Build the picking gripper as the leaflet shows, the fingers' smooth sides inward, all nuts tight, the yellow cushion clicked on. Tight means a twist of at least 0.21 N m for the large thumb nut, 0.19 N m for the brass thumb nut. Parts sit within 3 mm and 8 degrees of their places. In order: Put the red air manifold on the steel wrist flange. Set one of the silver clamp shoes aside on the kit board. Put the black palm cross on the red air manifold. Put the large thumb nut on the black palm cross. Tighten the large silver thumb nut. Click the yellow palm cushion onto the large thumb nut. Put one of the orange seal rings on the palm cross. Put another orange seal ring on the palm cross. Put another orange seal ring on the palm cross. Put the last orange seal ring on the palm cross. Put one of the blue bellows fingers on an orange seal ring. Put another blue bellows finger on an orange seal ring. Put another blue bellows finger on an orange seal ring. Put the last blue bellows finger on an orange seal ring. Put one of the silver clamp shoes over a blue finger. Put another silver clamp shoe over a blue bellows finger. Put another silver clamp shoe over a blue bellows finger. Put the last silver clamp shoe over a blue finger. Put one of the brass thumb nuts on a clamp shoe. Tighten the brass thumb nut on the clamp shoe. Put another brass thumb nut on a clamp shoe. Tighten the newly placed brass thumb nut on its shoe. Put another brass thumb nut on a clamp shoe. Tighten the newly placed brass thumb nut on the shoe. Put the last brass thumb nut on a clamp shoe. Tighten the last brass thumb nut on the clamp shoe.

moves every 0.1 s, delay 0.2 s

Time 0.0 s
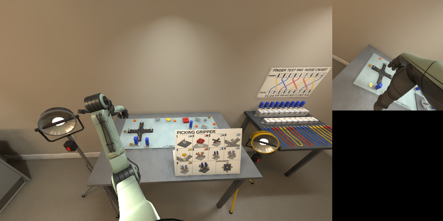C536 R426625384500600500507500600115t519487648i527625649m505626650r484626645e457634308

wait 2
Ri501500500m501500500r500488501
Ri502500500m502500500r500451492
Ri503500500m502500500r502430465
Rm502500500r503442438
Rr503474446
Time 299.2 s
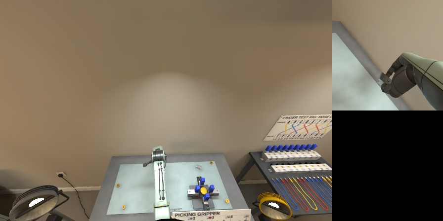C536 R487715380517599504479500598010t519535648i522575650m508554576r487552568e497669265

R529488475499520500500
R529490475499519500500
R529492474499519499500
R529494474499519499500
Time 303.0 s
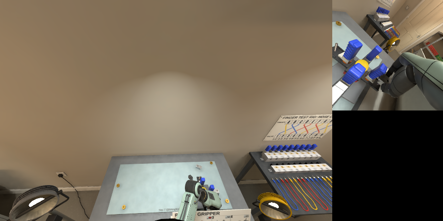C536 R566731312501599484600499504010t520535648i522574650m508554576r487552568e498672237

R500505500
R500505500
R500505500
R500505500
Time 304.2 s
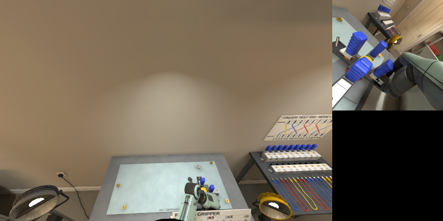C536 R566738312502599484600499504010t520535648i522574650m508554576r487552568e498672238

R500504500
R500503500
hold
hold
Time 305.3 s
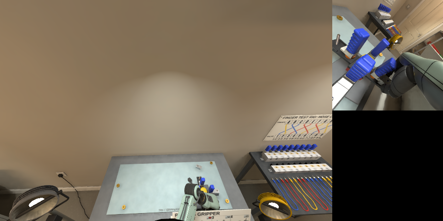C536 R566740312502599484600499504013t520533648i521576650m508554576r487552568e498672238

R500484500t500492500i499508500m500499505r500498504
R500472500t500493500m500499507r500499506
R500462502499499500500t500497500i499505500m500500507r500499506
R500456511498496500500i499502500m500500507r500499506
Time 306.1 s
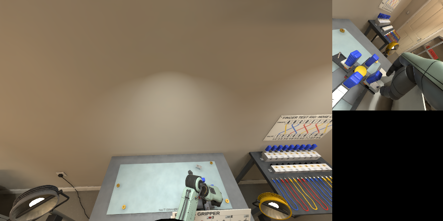C536 R566719317503599483599499511023t520526648i520585650m508553587r487549577e500672241

R502489548496482499500r500500501
R501493547496482499500m500500501
R502496547496482499500
R502499547497483498500
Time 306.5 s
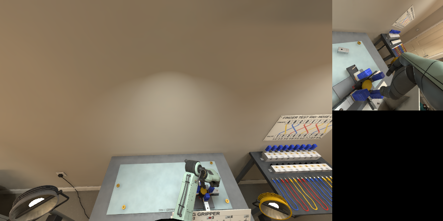C536 R567710336509597478593499536023t520527648i520586650m508552589r487548579e505671255

R502501547498483498500
R501503547498482498500
R501506546498482497500
R501510546498482497500
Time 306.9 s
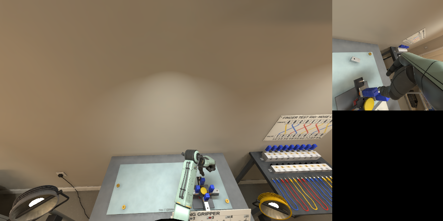C536 R568709356518595475581500559023t520527648i520586650m508552589r487548580e509668269

R501515545498482497500
R501522542499483497500
R501530538500485497500
R501535527500489498500
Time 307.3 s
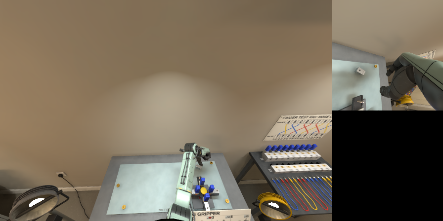C536 R570713377529593476562501578023t520527648i520586650m508552589r487548580e512663282

R500537516501493499500
R500531507502496499500
R499523502
R499513500
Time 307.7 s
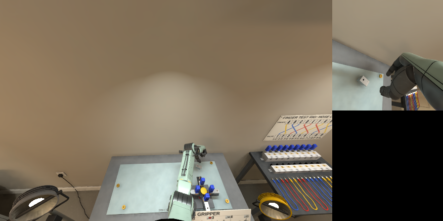C536 R570727389536591479548501588023t520527648i520586650m508552589r487548580e515657292

hold
hold
hold
hold
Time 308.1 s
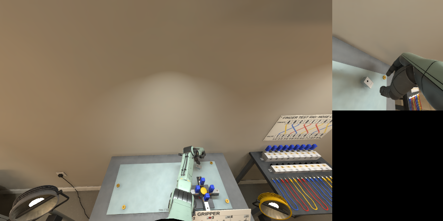C536 R570733390536591481547500588023t520527648i520586650m508552589r487548580e515657293

R500504500e501504501
R500512500e501511501
R500520500e501517501
R500525500e501519502
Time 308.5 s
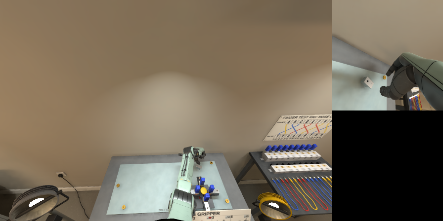C536 R570733390536591481547500588023t520527648i520586650m508552589r487548580e515657293

R500523500e501519502
R500520500e501519501
R500518500e500520500
R500518500e500520500
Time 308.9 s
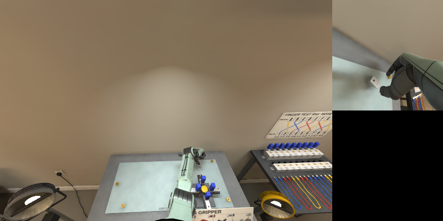C536 R570735390536591481547500588023t520527648i520586650m508552589r487548580e515656293

R500515500e500521499
R500508500e500516498
hold
hold
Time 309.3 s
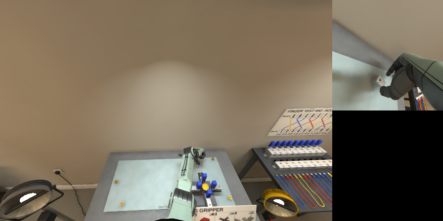C536 R570734390536591481547500588023t520527648i520586650m508552589r487548580e515657293

hold
hold
R500508500
R500515500
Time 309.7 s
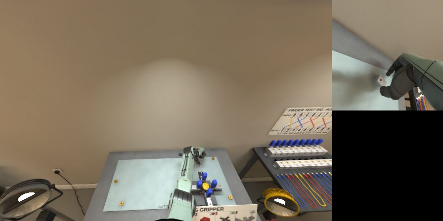C536 R570733390536591481547500588023t520527648i520586650m508552589r487548580e515657293

R500517500
R500513500
R500507500
hold
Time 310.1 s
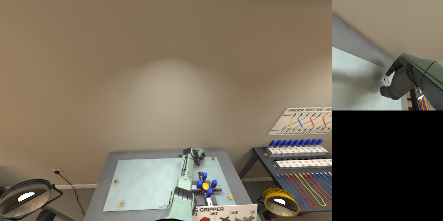C536 R570739390536591481547500588023t520527648i520586650m508552589r487548580e516655295

hold
Rt499501500i500497500
Rt499504500i500494500
Rt500504500
Rt500504500i501494500
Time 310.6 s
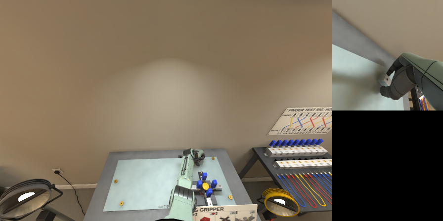C536 R570740390536591481547500588023t520527648i520585650m508552589r487548580e516655296

Rt500504500i501494500
Ri501494500
Rt500504500i500494500
Rt500501500i500499499
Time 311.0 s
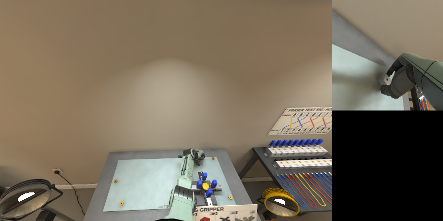C536 R570740390536591481547500588014t520532649i521578651m508552589r487548580e516655296

Rt501506499i501493498m500500499r500500499
Rt501512497i502486496m500500496r500500497
Rt502518495i503482494r500500496
Rm500500496r500500496
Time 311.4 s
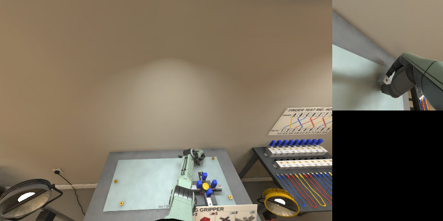C536 R570740390536591481547500588011t520533649i521575650m508552590r487548580e516655296

Rt502518495i503482494m500500496r500500496
Rt501518495m500500496r500500497
Rm500500496r500500497
R500498500m500500496r500501497
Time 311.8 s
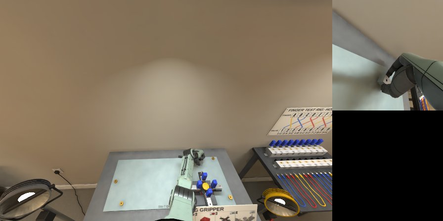C536 R570740390536591481547500588010t520534648i522573650m508553584r487548575e516655295

R500491500
R500481500500501500500t502518495m500500497r500501497
R500469499500502500500
R500460497499504500500m500501497r500501498
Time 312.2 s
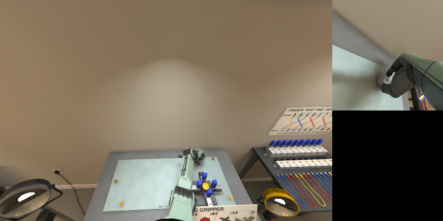C536 R570739390536591481547500588010t519534648i521573650m508553579r487549571e516656294

R499454493499508500500
R498452489500512500500r500502499
R497460485499515500500
R497469484499518500500
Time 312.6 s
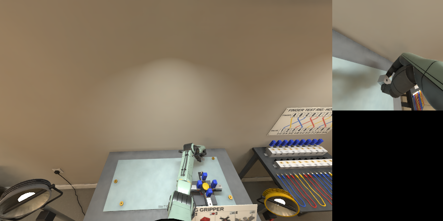C536 R570722389535591479553500585010t519534648i521573650m508554576r487550568e514658291

R497478484499519500500
R498484483499520500500
R498488483498520500500
R498490483498519500500
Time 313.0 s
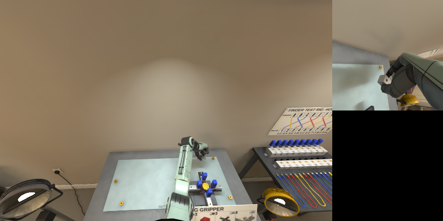C536 R568708381528592472572499570010t519534648i521573650m508554576r487552568e512659290

R497493483499519500500
R497494483499519500500
R497495483499519500500
R498496483499519499500
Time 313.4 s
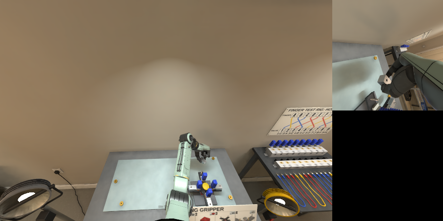C536 R567704373518592464589500546010t519534648i521573650m508554576r487552568e512657293

R498499482499519499500
R498502482499519500500
R499509485499515500500
R499516488499511500500
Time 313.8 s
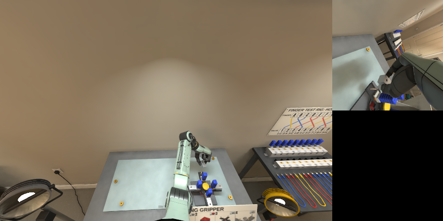C536 R565703366508592461598500520010t519534648i521573650m508554576r487552568e512656295

R499518488
R500515489
R500509493
Rt503518495
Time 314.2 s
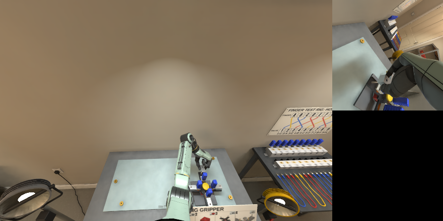C536 R564709359501591459600500503010t519534648i521573650m508554576r487552568e513656294

hold
hold
hold
hold
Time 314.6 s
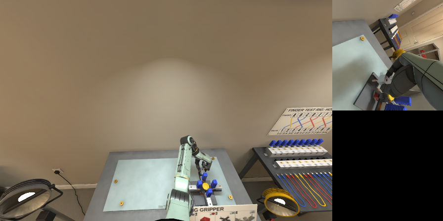C536 R564711358501591459600500503010t520534648i521573650m508554576r487552568e512657293

R500499500500501500500
R502500501500504499500
R503501502499506498500
R502502501
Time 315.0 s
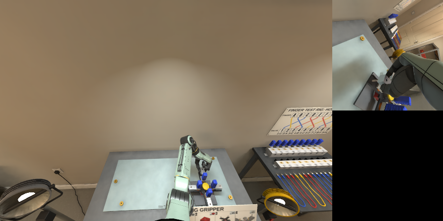C536 R564711358501591459600500501010t520534648i521573650m508554576r487552568e513657293

R501504500
R500505500
R500504500
R500504500
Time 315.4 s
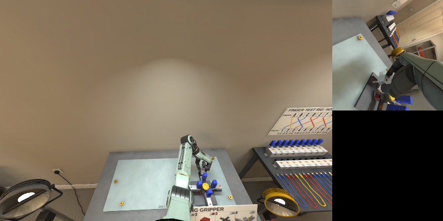C536 R565712358500591458600498497010t520534648i521573650m508554576r487552568e513655296

R500505500
R500505500
R500505500
R500505500
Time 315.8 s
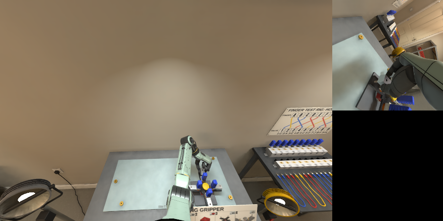C536 R565714358500591458600498497010t520534648i521573650m508554576r487552568e513655296

R500505500
R500505500
R500505500
R500505500
